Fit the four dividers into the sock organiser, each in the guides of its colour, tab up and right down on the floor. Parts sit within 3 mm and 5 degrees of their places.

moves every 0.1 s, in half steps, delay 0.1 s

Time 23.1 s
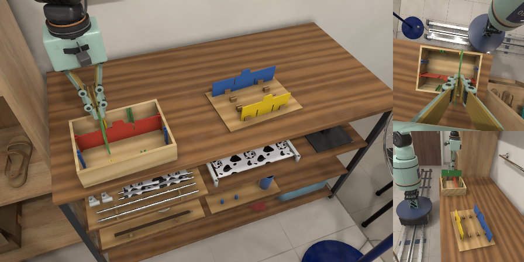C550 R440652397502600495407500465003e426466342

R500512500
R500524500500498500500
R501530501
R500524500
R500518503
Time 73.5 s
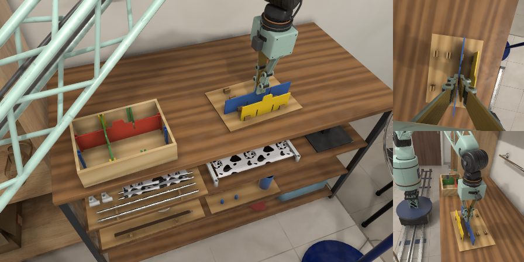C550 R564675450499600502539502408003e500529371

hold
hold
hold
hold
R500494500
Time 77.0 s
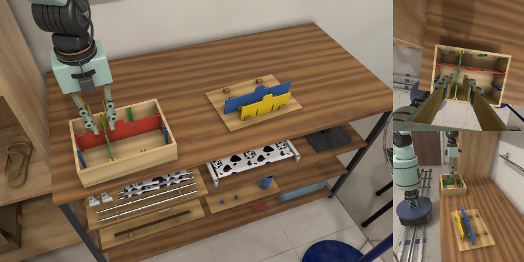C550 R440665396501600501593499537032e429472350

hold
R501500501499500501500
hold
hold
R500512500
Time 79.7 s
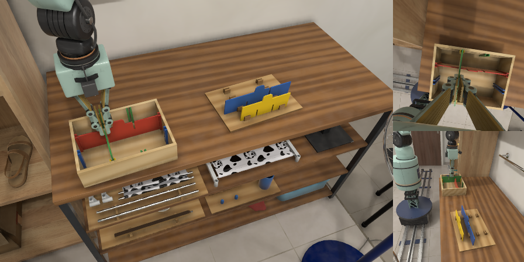C550 R440664396500600500593500537003e429472350

R500432500
R503434500
R513448504
R527462511497500500500
R549482523496500499500
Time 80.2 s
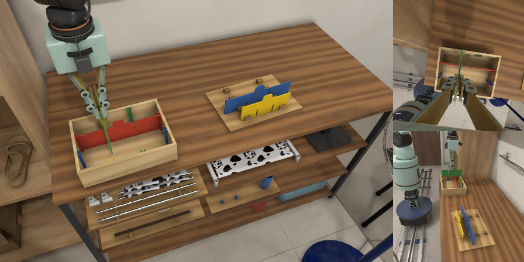C550 R443649397500600500593500537003e428464337

R570496530494500497500
R577512531493502496500
R569518528
R546516520498500496500
R525510509
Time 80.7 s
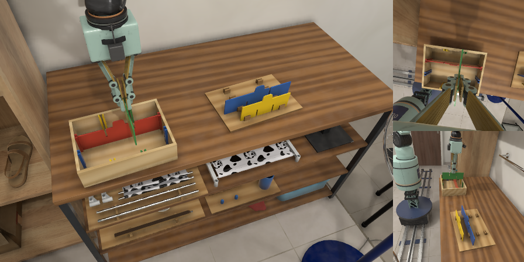C550 R460651404500600494593502536003e437470345

R509504505
R503502500501500496500
hold
hold
R500512500
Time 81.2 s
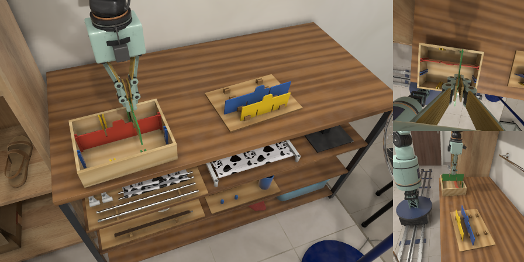C550 R461652405502600495593500536003e437470345

R500524500
R500530500
R500524500
R499518504500500500500
R497514506
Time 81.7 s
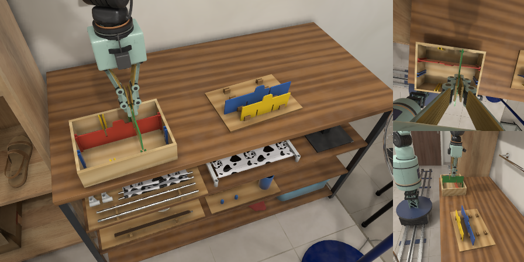C550 R461658405502600494593500536003e439473350

R499514504
R500514500
R501520496504500501500
R503526494509500502500
R503532494509500502500
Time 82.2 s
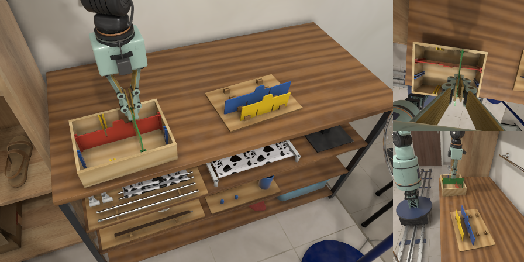C550 R461663405501600497593500536003e440476353

R501534496506500503500
R500536497
R501538499501500501500
R501534499
R501530499
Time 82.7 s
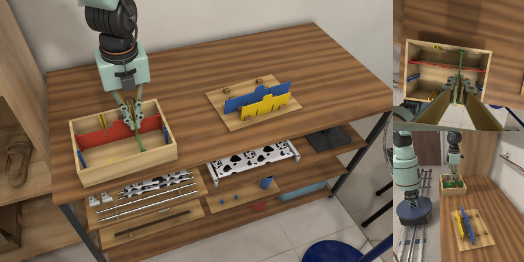C550 R461673404500600500593500536003e444481358

R500520500
R500512500
hold
hold
R500500500
hold
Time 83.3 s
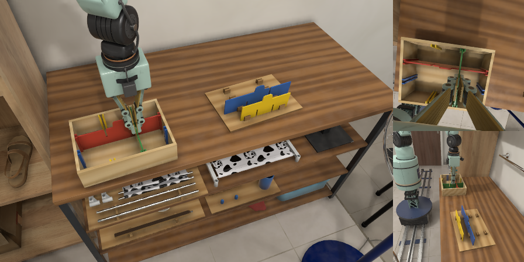C550 R461675404500600500593500536003e445482360

hold
hold
R500500500500500500526
hold
hold
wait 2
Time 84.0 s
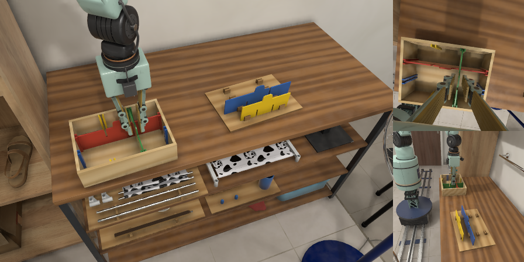C550 R461675404500600500593500536032e445482360

hold
R500496500
R500486500
R500470500
R501446501
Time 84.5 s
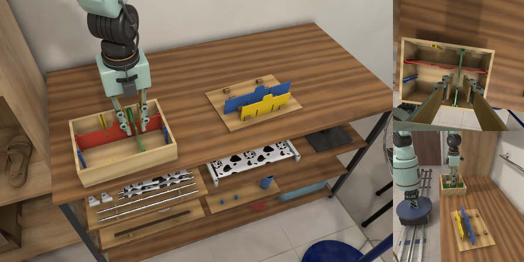C550 R461673404500600500593500536032e444480358

R509436505500504500500
R525446511500512500500
R548468522497520500500
R574486532497530500500
R596498540499540501500
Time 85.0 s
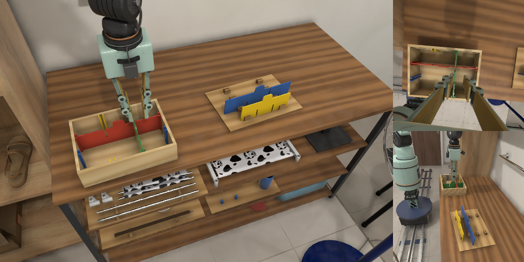C550 R468661407500600500597500526032e446476351

R611502547500548500500
R619502550501550499500
R620502552501550496500
R623502552501552496500
R620502552501552496500
